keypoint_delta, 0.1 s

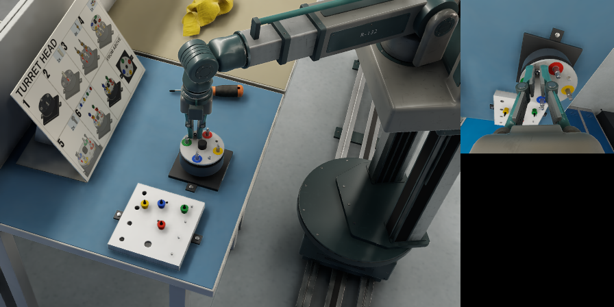R -4 1176 1014, 0 100 0, 100 0 0, 7. Camera 2065, 5 78 63, 100 -7 0

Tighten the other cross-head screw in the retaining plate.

R500500500510500514490500486
